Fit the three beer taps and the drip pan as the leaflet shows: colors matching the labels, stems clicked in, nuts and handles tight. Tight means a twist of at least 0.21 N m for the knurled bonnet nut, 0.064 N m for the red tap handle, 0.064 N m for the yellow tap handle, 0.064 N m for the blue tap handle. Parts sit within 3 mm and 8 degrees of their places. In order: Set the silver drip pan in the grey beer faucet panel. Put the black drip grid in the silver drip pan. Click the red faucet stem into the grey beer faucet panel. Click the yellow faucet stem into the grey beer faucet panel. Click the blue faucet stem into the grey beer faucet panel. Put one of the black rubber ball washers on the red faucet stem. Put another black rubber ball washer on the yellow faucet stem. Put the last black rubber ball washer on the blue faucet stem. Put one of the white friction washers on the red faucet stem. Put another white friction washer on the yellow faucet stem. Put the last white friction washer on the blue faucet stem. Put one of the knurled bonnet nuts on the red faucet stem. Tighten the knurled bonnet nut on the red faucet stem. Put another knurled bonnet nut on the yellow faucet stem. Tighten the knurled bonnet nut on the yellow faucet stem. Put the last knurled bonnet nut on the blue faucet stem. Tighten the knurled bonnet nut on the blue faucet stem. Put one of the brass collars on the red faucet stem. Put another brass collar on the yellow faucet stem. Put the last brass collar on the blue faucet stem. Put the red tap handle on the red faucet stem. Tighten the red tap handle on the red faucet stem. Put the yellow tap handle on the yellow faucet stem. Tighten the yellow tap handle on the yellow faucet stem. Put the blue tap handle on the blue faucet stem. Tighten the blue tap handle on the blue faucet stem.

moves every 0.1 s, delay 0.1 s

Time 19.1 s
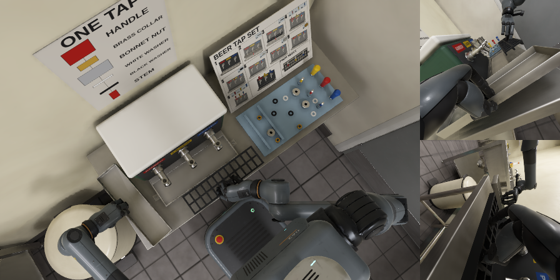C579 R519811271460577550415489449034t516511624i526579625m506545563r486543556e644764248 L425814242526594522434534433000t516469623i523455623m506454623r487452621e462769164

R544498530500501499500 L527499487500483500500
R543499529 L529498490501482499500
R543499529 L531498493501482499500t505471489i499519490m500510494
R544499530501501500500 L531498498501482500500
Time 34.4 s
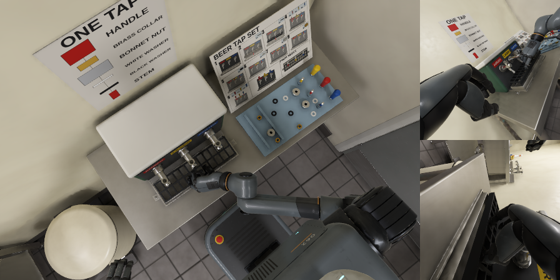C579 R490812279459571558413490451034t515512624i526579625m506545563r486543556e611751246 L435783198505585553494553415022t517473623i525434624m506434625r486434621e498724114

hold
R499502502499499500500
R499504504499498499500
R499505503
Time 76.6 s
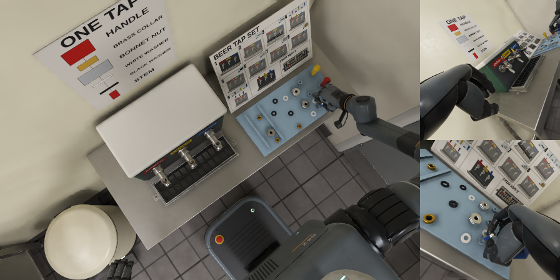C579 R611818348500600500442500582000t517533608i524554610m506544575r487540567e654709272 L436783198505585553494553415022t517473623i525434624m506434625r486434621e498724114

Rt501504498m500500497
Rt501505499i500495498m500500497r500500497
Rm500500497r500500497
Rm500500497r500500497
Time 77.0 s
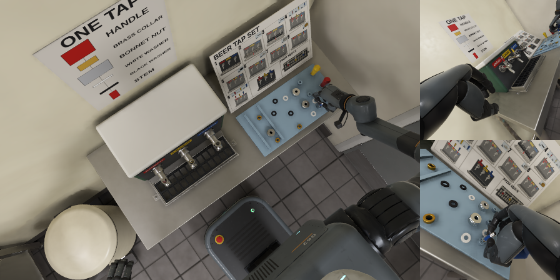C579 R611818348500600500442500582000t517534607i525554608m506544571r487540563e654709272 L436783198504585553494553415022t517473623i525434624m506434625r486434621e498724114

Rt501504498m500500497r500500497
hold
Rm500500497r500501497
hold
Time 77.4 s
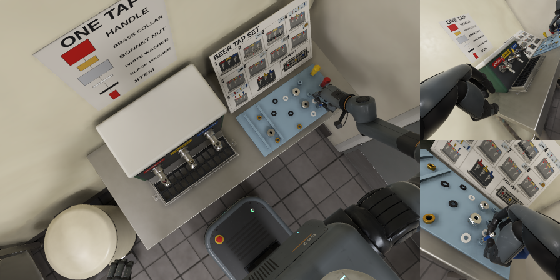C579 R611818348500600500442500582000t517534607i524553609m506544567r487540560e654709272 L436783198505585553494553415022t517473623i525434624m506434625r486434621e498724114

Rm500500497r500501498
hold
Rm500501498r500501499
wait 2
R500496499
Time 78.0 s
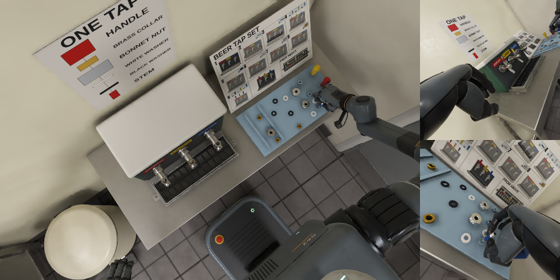C579 R611818348500600500442500582000t517534607i524553609m506545564r487542557e654709272 L436783198505585553494553415022t517473623i525434624m506434625r486434621e498724114

R500491499
R500489500
R501488500
R500484500
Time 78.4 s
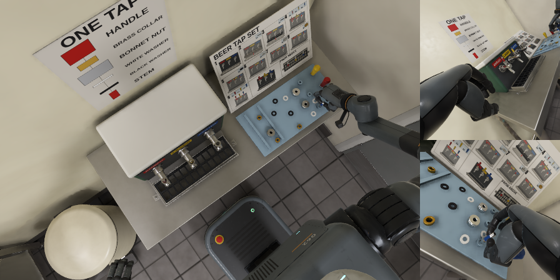C579 R611815348500600500442500582000t517534607i524553609m506545563r486542557e655706272 L436783198505585553494553415022t517473623i525434624m506434625r486434621e498724114

R498480500
R488475494
R477472489
R465475483
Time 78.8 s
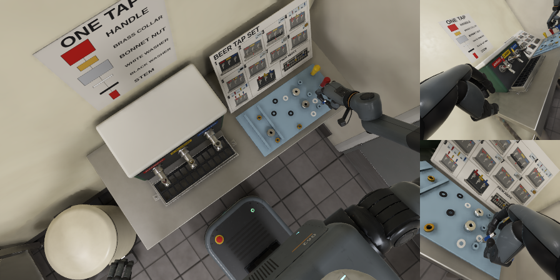C579 R609806347500600500442500582000t517534607i524553609m506545563r486542557e657698273 L436783199504585553494553415022t517473623i525434624m506434625r486434621e498724114

R458480479500500501500
R455483478e497488510
R455483479501500501500e494490514
R455483479
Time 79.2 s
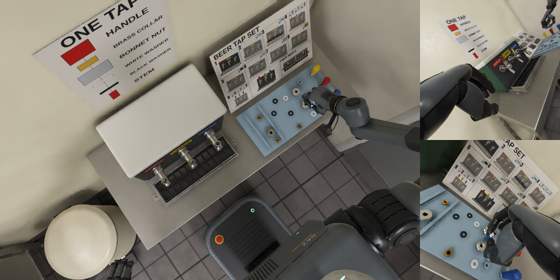C579 R592797339499600501443499582000t517534607i524553609m506545563r486542557e657691276 L436783198505585553494553415022t517473623i525434624m506434625r486434621e498724114

R455483478
R455483478500499501500
R455483478
R455483478
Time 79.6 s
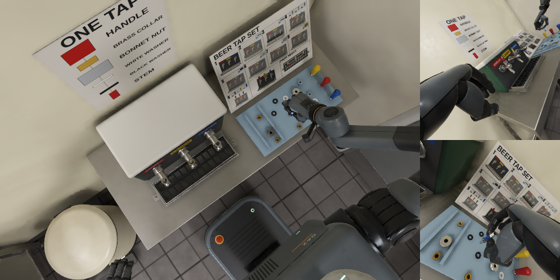C579 R572790330498600502442498582000t517534607i524553609m506545563r486542557e654689282 L436783198504585553494553415022t517473623i525434624m506434625r486434621e498724114

R455482479501500500500
R455483479501500501500
R455483478e482532509
R455482478e478534510
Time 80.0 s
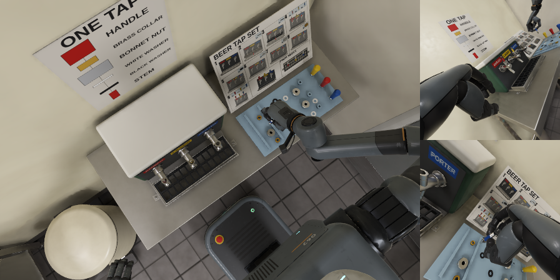C579 R552782321498600503442496582000t517534607i524553609m506545563r486542557e649699286 L436783198504585553494553415022t517473623i525434624m506434625r486434621e498724114

R455482478501500500500e474538509
R455483478501500501500e469539508
R456483479e464537508
R457484479e460534508
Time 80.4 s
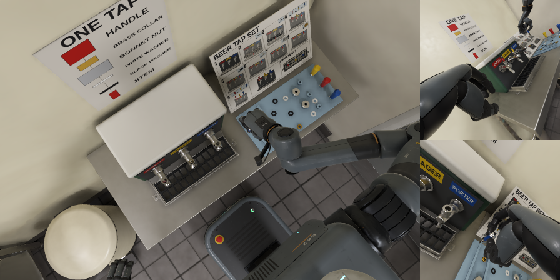C579 R533775312497600504442495582000t517534607i524553609m506545563r486542557e638715290 L436783198504585553494553415022t517473623i525434624m506434625r486434621e498724114

R459487481501500500500e458530507
R466495486e463523504
R473503491
R480509495
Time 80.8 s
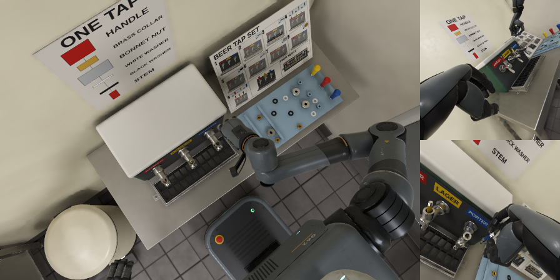C579 R515770304497600505442494582000t517534607i524553609m506545563r486542557e621728293 L435783198504585553494553415022t517473623i525434624m506434625r486434621e498724114

R486510498
R493507499
R498502500500500501500
hold
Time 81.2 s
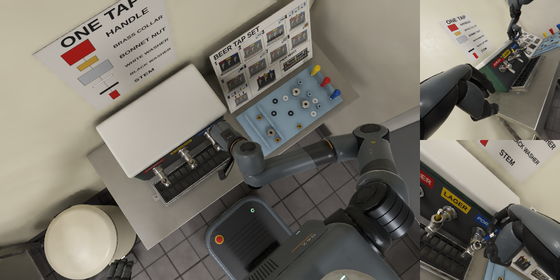C579 R508773303497600505442494581000t517534607i524553609m506545563r486542557e614732293 L436783198504585553494553415022t517473623i525434624m506434625r486434621e498724114

hold
R501502501498500500500
R501505502497500500500
R501506501497500500500
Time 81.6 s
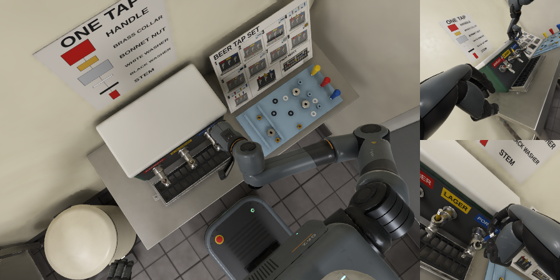C579 R509774303497600504442495582000t517534607i524553609m506545563r486542557e615732293 L436783198505585553494553415022t517473623i525434624m506434625r486434621e498724114

R501506500
R500507500
R500508500
R500509500
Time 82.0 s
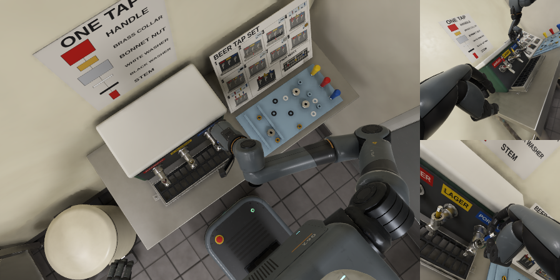C579 R509777303497600501442497582000t517534607i524553609m506545563r486542557e615732292 L436783198505585553494553415022t517473623i525434624m506434625r486434621e498724114

R500510500
R500510500
R500509500
R500506500
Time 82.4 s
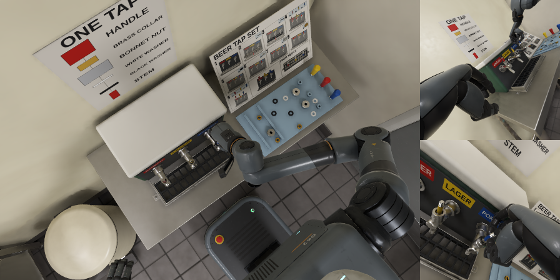C579 R509781303497600501442497582000t517534607i524553609m506545563r486542557e615733291 L436783198505585553494553415022t517473623i525434624m506434625r486434621e498724114

hold
hold
hold
R500502500t502509496i499491494m500500501r500500501
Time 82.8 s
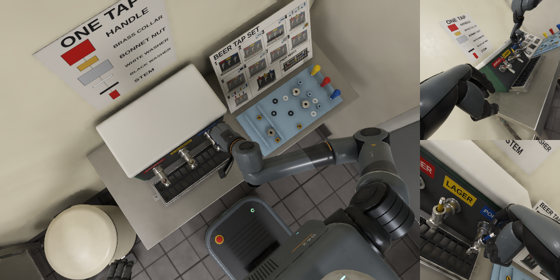C579 R509783303497600501442497582000t517534607i524553609m506545563r486542557e615733291 L436783198505585553494553415022t517473623i525434624m506434625r486434621e498724114

R500504500t503515493i499486490m500500502
R501505500t504518491i499484488m500500501
R501507500i499483488r500500499
R500509501m500500499
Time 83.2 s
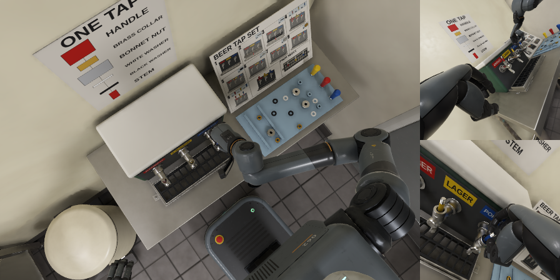C579 R509783303496600501442497582000t516534607i524553609m506545565r487542558e615733291 L436783198504585553494553416022t517473623i525434624m506434625r486434621e498724114

R501511501
Re499499502
hold
R501506501
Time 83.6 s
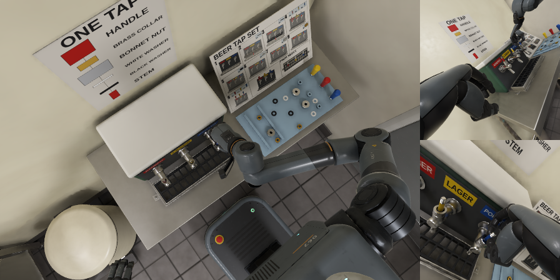C579 R509783303495600501442496582000t516534607i524553608m506545564r486542557e615733291 L436783198504585553494553416022t517473623i525434624m506434625r486434621e498724114

R501503500
R501499501
R501496500
hold
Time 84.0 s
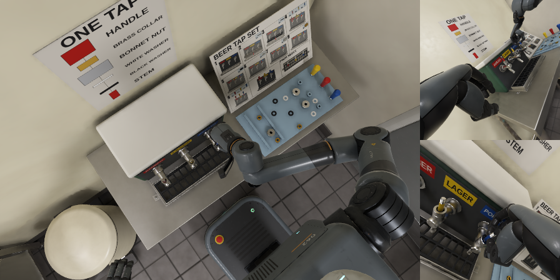C579 R509783303497600501442497582000t516534608i524553609m506545564r486542557e615733292 L435783198505585553494553415022t517473623i525434624m506434625r486434621e498724114

hold
R501497501t503514493i499487491 L501499500
R501498501t501505498i500495497
Rt500499500i500501500
R501497501t500498500
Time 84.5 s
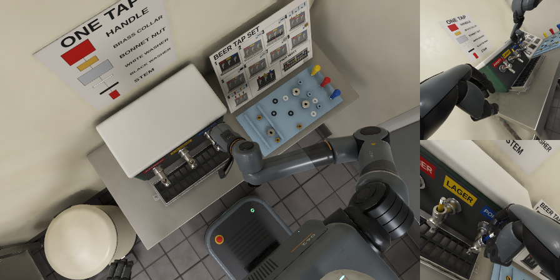C579 R509783303497600501442497582000t516534608i524553610m506545564r486542557e615733292 L435783198505585553494553415022t517473623i525434624m506434625r486434621e498724114

R501490500t500498500i500502500
R503484501t500500499i500500499
R513490506500500499500t500497499i500503499
R525501511t500492501i501510500m500499504r500499504 L500500499
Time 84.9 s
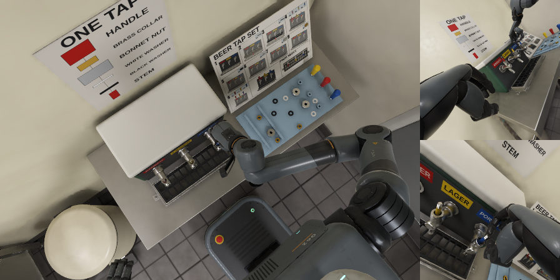C579 R510778304496600501442497582001t516533608i525555609m506545564r486542557e616732292 L436783199505585553494553415022t517473623i525434624m506434625r486434621e498724114

R537512516t501491501i501512500m500499507r500499505
R544520520t501495500m500499507r500499505e539474496
R545524522499500499500t501499499m500500506r500499506
R544524524m500500504r500499505
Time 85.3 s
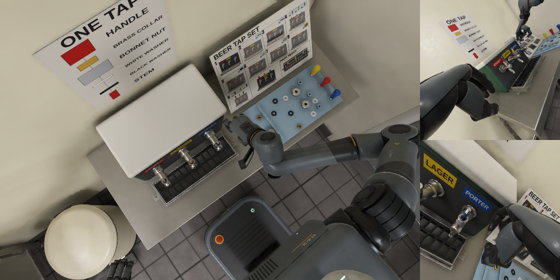C579 R527784311498600501442498582014t517525608i526566609m506544571r487541562e630724291 L436783198505585553494553416022t517473623i525434624m506434625r486434621e498724114

R542523527m500500503
R540523528r500500502
R539523530500500499500e515479498
R539523532e510483500
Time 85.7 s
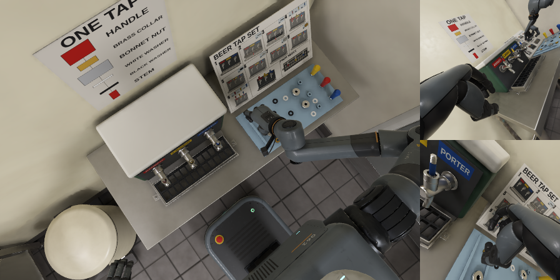C579 R545794322499600500442499582013t517525608i526567609m506544574r487540566e641713288 L436783198505585553494553416022t517473623i525434624m506434625r486434621e498724114

R537523534e508488499
R536524534500500499500e504495498
R530527530e500505496
R524532523e496515495
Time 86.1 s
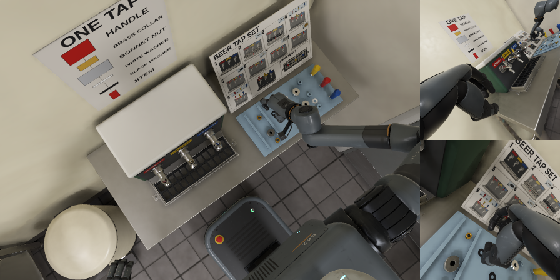C579 R561805337500600500442500582013t517525608i526567609m506544575r487540567e645708288 L436783198504585553494553415022t517473623i525434624m506434625r486434621e498724114

R514529513
R505521505
R501511500
hold
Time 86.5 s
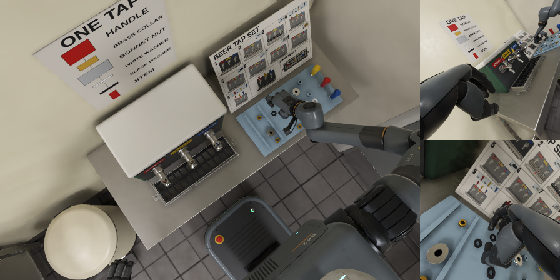C579 R566816341500600500442500582013t517525608i526567609m506544575r487540567e643714286 L436783198504585553494553415022t517473623i525434624m506434625r486434621e498724114

R500500500
hold
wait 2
R500508499
R500516499
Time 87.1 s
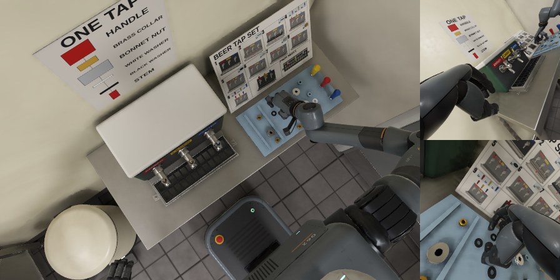C579 R566816341500600500442500582013t517525608i526567609m506544575r487540567e643715285 L436783198505585553494553415022t517473623i525434624m506434625r486434621e498724114

R500518499
R499515499
R500513500
R500511500
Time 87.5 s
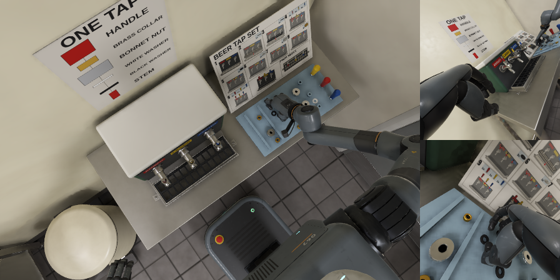C579 R566823341500600500442500582013t517525608i526567609m506544575r487540567e640721283 L436783198504585553494553415022t517473623i525434624m506434625r486434621e498724114

R500506500
hold
R500500500
Rt500503500i500497500
Rt500505500i499495500
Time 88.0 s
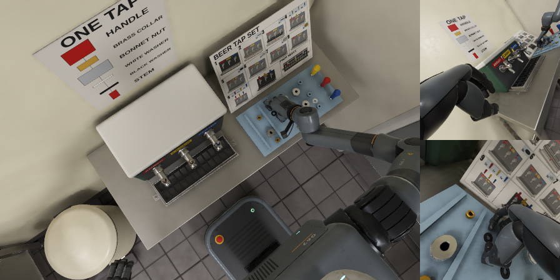C579 R566826341500600500442500582013t517525608i526567609m506544575r487540567e639723282 L436783198505585553494553415022t517473623i525434624m506434625r486434621e498724114

hold
Ri499495500
Rt500498500i500497500
Rt500499499i500498499r500500499
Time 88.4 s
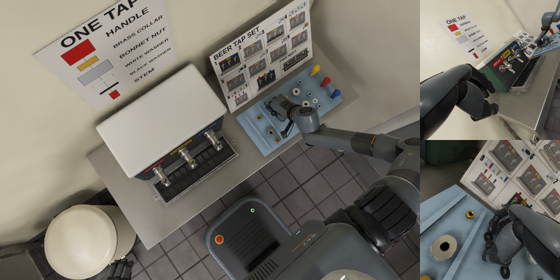C579 R566826341500600500442500582007t517529608i525562610m506544575r487540567e639723282 L436783198505585553494553415022t517473623i525434624m506434625r486434621e498724114

Rt501502499i500497498m500500497r500500497
Rt501503499i500498498
Rt501504499i500497499m500500497r500500497
Rm500500497r500500497
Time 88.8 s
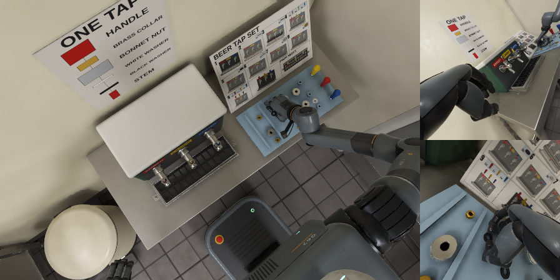C579 R566826341500600500442500582007t517529607i525561608m506544572r487540564e639723282 L436783198505585553494553415022t517473623i525434624m506434625r486434621e498724114

Rm500500497r500500497
R500500500m500500497r500500497
R500496500t501504499i500496499m500500497r500501498
R500491500
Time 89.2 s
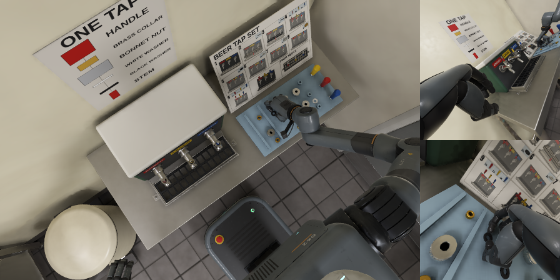C579 R566826341500600500442500582007t517529607i525560609m506544568r487540560e639723282 L436783198505585553494553415022t517473623i525434624m506434625r486434621e498724114

R500485500t501505498i500495498
R499480499t501506498m500501499r500501499
R492471494i500494497m500501498r500501498
R483463487e507474513
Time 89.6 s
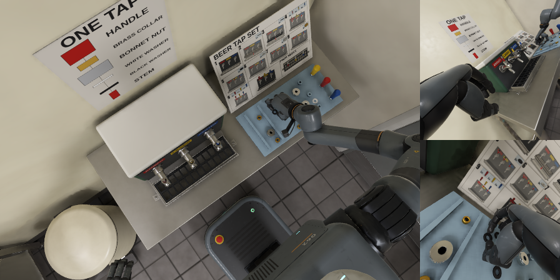C579 R565818340500600500442500582007t517529608i525560609m506544566r487542559e641719283 L436783198505585553494553415022t517473623i525434624m506434625r486434621e498724114

R474462480e503479513
R467465475
R465466473m500500499r500501499
R465466473
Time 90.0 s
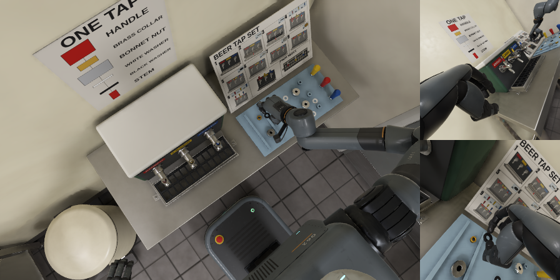C579 R553802331500600500442500582007t517529608i525560609m506545565r487542558e643711288 L436783198505585553494553415022t517473623i525434624m506434625r486434621e498724114

R465467473
R464467473e486507510
R463468473
R462470472
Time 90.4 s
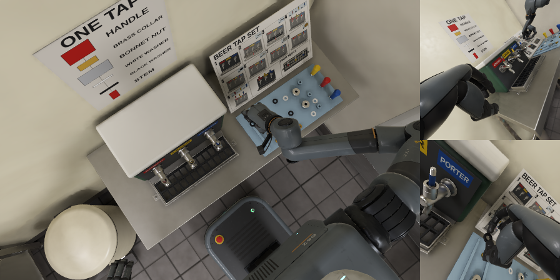C579 R538788320500600500442500582007t517529608i525560609m506545564r486543557e639712291 L436783198504585553494553415022t517473623i525434624m506434625r486434621e498724114

R460473470
R460475470
R459478469e460526506
R458481469e454525505
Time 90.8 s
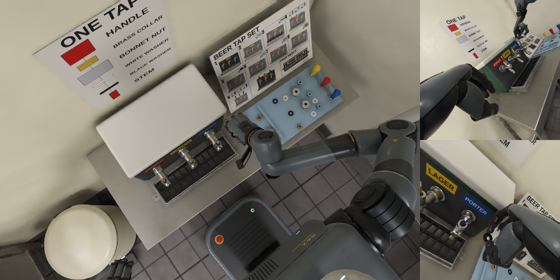C579 R520776307500600500442500582007t517529608i525560609m506545564r486543557e628723294 L436783198504585553494553415022t517473623i525434624m506434625r486434621e498724114

R456485468e449525502
R456489468e446523499
R455492467e446519495
R455495467e445515492
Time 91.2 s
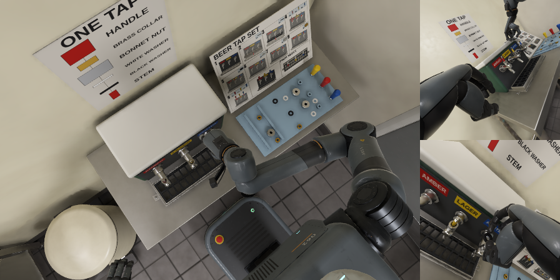C579 R501770293500600500442500582007t517529608i525560609m506545564r486543557e606733295 L436783198504585553494553415022t517473623i525434624m506434625r486434621e498724114

R455497467e446511489
R455499467e448508487
R456499468e450504485
R459500470e454501483
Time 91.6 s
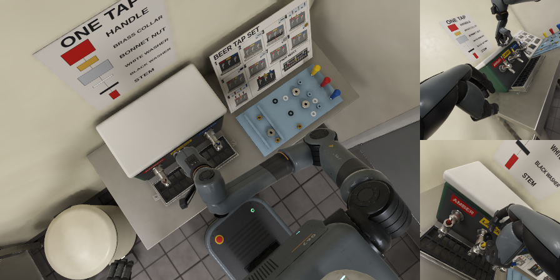C579 R481769279501600500442500582007t517529608i525560609m506545564r486543557e582738291 L436783198504585553494553415022t517473623i525434624m506434625r486434621e498724114

R466504477e465498485
R473509486
R480512494
R486511498
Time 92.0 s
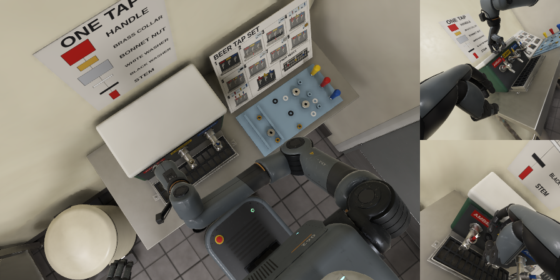C579 R467772271501600500442500582007t517529608i525560609m506545564r486543557e565738284 L435783198505585553494553415022t517473623i525434624m506434625r486434621e498724114

R492507500
hold
hold
hold
R502502499
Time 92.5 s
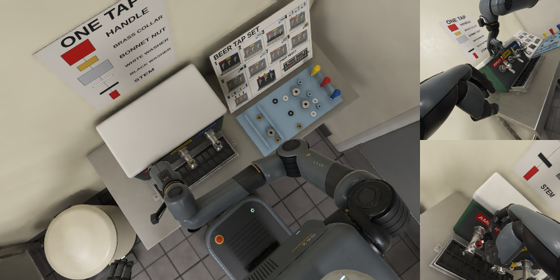C579 R464774271500600500442500582007t517529608i525560609m506545564r486543557e562738283 L436783198505585553494553415022t517473623i525434624m506434625r486434621e498724114

R502505499
R501507500
R500506500
R500503500
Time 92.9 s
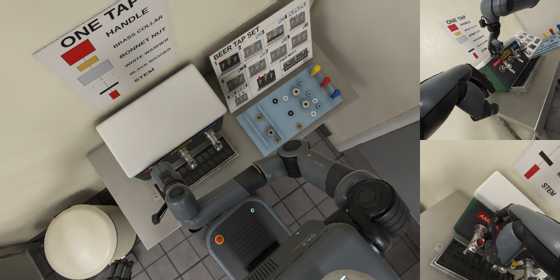C579 R464776270500600500442500582007t517529608i525560609m506545564r486543557e563738283 L436783198505585553494553415022t517473623i525434624m506434625r486434621e498724114

hold
hold
R500505500
R500509500
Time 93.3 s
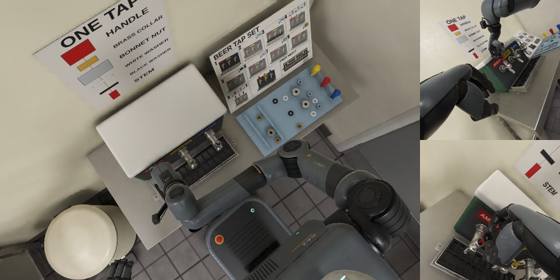C579 R464777270500600500442500582007t517529608i525560609m506545564r486543557e563738282 L436783198505585553494553415022t517473623i525434624m506434625r486434621e498724114

R500512500
R500513500
R500511500
R501507500t502505498i500496498
